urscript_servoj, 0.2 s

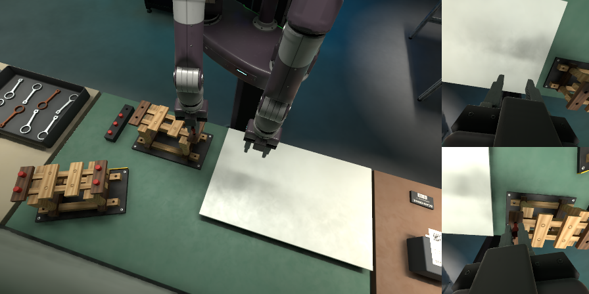R joints -39 36 15 98 0 30 -1, 379 66 173, 0 0 -100, 65 -76 0, 15. L joints 19 14 28 128 1 10 5, 302 271 179, 0 0 -100, 42 -91 0, 48. Torso joints 880. Base. Camera 650 388 819, -38 -28 -88, -67 74 5
servoj([-0.6763, 0.6360, 0.2597, 1.7167, -0.0044, 0.5278, -0.0214]) # right
rq_move(215) # right
servoj([0.3289, 0.2461, 0.4855, 2.2267, 0.0164, 0.1820, 0.0894]) # left
rq_move(125) # left
set_torso([0.880])
set_base([0.000, 0.000, 0.0000])

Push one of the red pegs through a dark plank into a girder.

servoj([-0.6768, 0.6454, 0.2722, 1.7207, -0.0045, 0.5026, -0.0207]) # right
rq_move(227) # right
set_base([0.000, 0.000, -0.0005])
